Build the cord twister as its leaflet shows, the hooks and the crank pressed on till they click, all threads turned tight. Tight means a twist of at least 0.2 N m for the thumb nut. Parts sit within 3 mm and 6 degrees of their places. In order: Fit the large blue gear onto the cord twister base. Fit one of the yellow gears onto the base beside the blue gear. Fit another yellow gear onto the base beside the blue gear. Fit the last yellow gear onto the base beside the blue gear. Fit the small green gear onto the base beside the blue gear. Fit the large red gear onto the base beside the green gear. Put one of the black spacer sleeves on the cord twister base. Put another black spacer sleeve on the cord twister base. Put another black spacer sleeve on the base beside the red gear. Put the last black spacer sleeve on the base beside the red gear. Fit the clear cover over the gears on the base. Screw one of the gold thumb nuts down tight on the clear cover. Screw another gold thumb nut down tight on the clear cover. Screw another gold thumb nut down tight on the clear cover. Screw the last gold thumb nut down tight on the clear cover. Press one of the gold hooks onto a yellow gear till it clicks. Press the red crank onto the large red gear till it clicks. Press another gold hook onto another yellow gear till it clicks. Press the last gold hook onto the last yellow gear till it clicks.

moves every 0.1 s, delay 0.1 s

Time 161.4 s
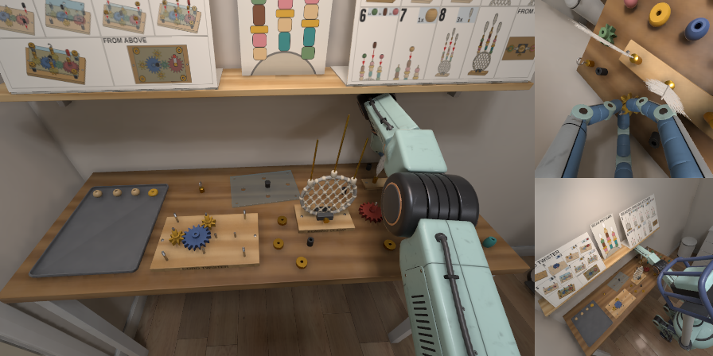C542 R605619397553584508416554489008t500489646i511506646m489506646e562571306 E497542

hold
hold
R507498501500499497500
R513496502499497494500
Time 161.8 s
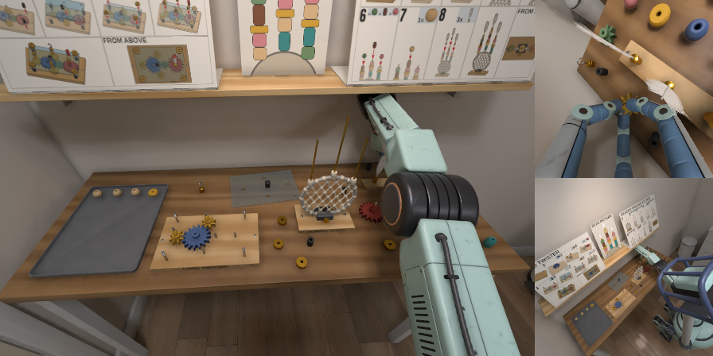C542 R606618397554583508417555488008t500489646i511506646m489506646e563571306 E497542

R516495503499496493500
R517494503499495493500
R518493503498495492500
R518493503498496492500
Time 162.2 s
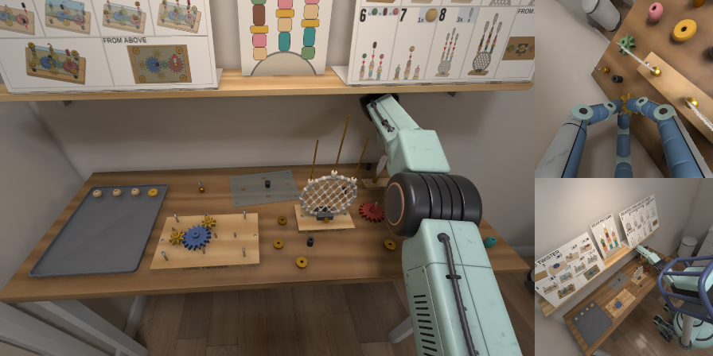C542 R613615398561578510424562482008t500489646i511506646m489506646e563571306 E497542

R517493503499496492500
R517492502499496492500
R517492502499495492500
R517493502499496492500
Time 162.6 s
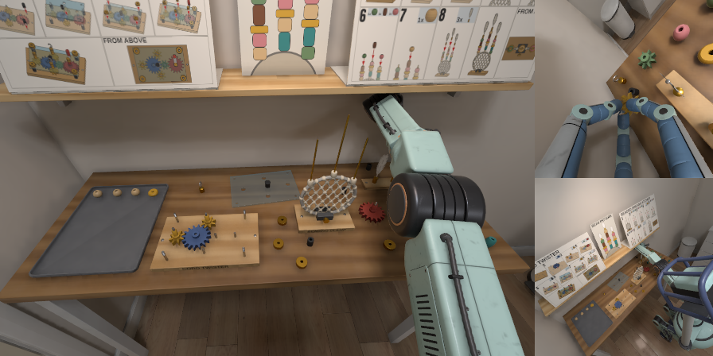C542 R621612400569571512433570476008t500489646i511506646m489506646e565571306 E497542

R518490501499496492500
R518490501499496492500i491496496m509498496
R518489500500496491500
R517489498500496491500
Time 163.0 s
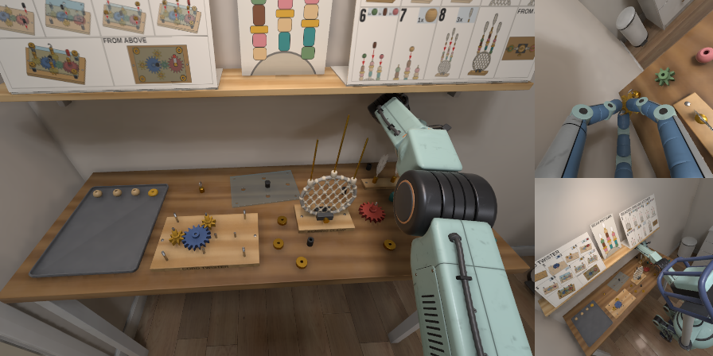C542 R629608400577562516443577471008t500489646i511506646m489506646e566569305 E497542

R515488495501497492500
R513487492502497493500
R510487486504497493500
R506486480506498494500
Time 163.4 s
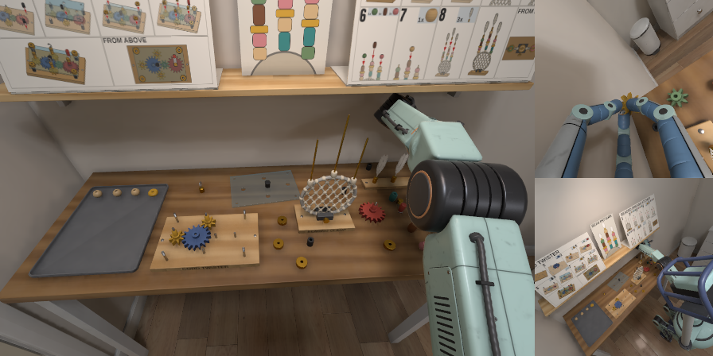C542 R635602397583552521454584471008t500489646i511506647m489506646e567561301 E497542

R499487475507499497500
R494489473507499499500
R491489473507500501500
R489490475506500502500i489496494m510496495
